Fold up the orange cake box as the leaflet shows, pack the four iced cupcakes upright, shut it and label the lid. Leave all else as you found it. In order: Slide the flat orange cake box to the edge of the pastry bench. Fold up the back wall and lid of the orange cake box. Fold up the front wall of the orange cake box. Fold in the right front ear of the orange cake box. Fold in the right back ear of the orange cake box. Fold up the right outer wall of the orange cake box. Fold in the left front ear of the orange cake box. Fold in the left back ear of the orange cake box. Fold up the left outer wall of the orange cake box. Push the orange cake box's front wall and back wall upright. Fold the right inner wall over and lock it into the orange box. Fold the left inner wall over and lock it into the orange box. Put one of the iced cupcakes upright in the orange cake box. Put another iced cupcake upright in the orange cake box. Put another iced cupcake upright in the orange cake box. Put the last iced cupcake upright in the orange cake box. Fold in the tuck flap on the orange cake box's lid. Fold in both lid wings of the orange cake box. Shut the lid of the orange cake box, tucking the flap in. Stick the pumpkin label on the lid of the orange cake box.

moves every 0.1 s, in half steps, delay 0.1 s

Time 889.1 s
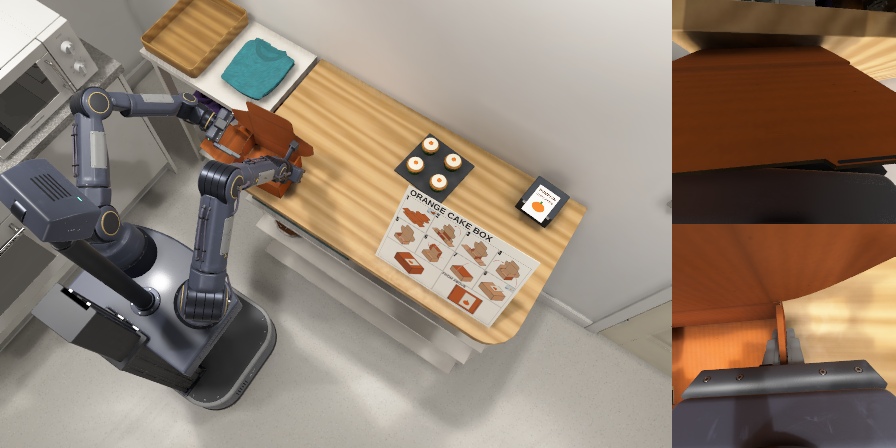C568 R471917471525586544587500450007e433804404 L431900489583540462546486587103e331827478

R502522496
hold
hold
R502514496 L475472520
R502508496 L446442542
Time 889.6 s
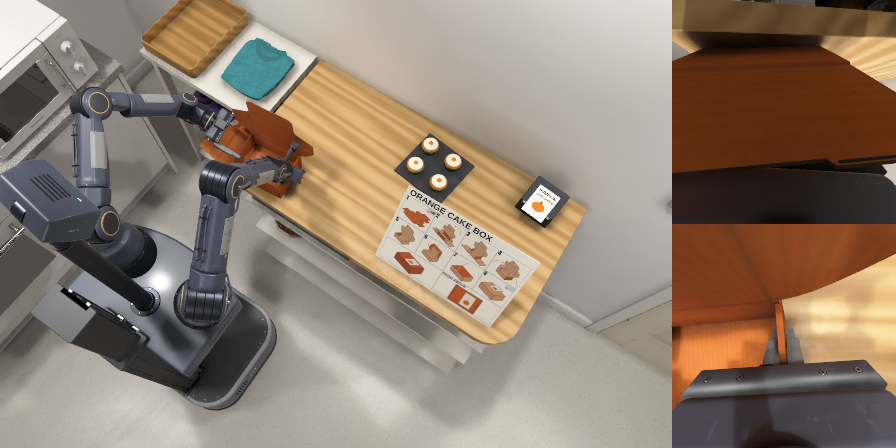C568 R471917471525587543586500450007e433805404 L430899490583540462547486587104e330826478

L413430561
L406446557507504499460
L422478545528514499460
L447506531552528499460e482496497
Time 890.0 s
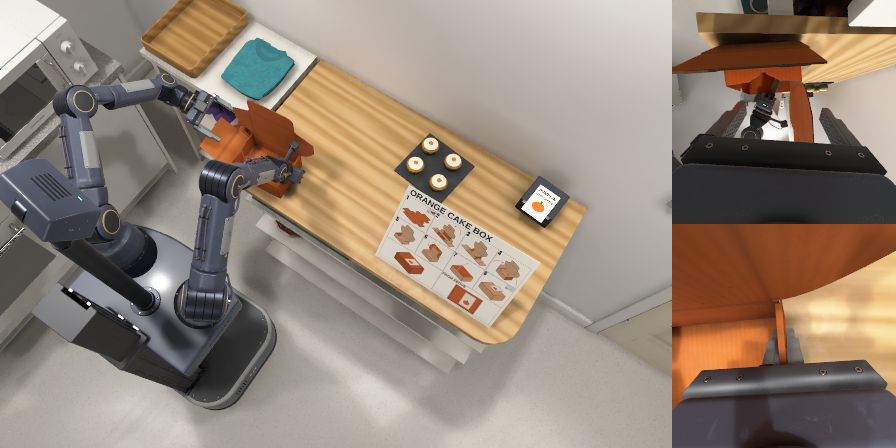C568 R471917471525587543586500450007e433804404 L412888501582543463549478584103e322819474

L459520523567536500500
L462522523569536500460
L462522523569536500460
L462522523569536500460
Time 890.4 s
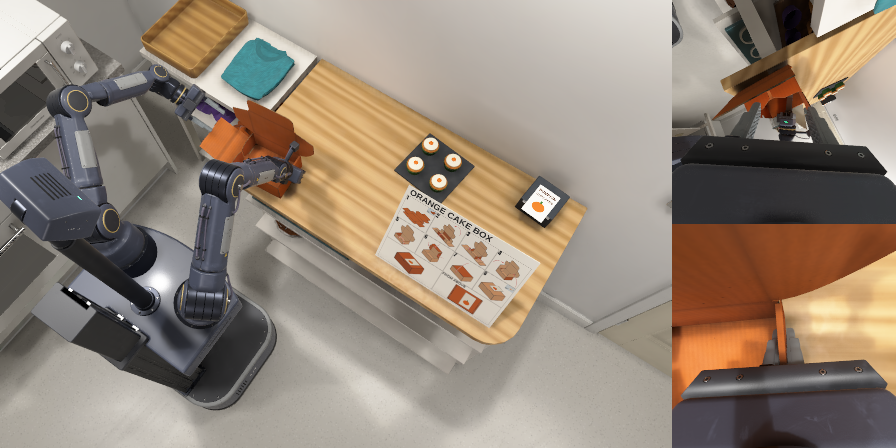C568 R471917471525587543586500450007e433804404 L404893507574560468567445550060e319817472

L462522523571538501460
L465522521571536501460
L471524518569536500469
L478526514571536499500
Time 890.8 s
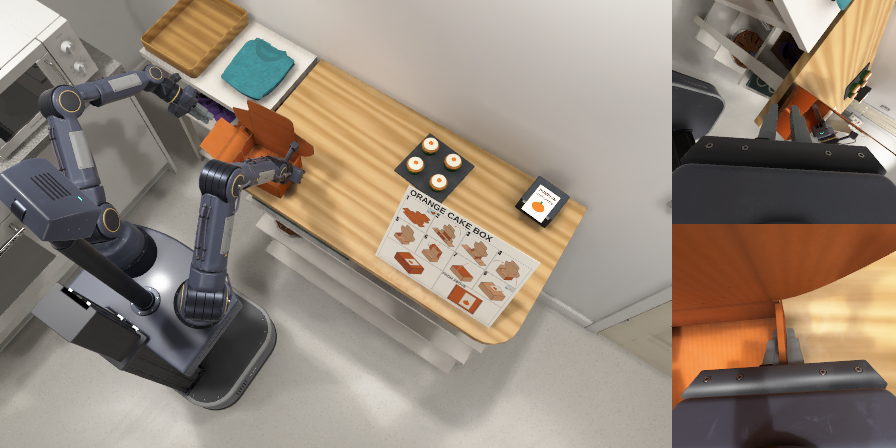C568 R471917471525587543586500450007e433804404 L397898512567572483573432500002e315814470

L492534509569538500500
L505540503569536500500
L517546498569536500500
L527542492567534500500
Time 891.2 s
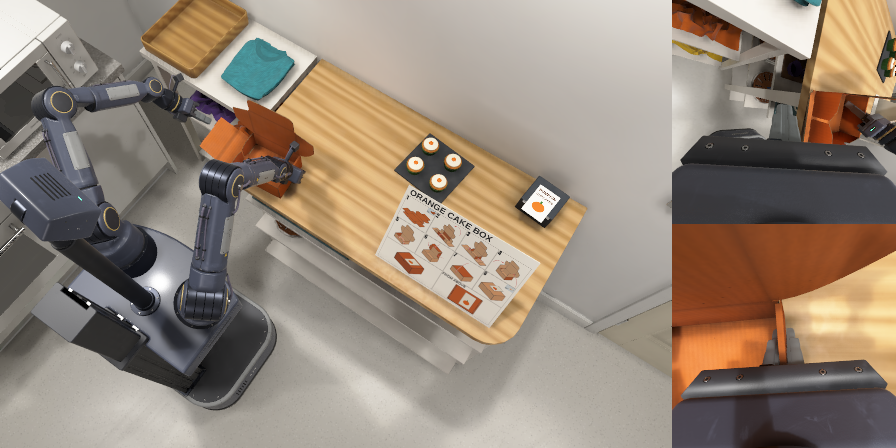C568 R471917471525587543586500449007e433804404 L397906513565576503566444450000e311815469

L542504478544520501500
L557462468520506504500
R502506496500500500500 L563436463508496509500
L562434461505494512500
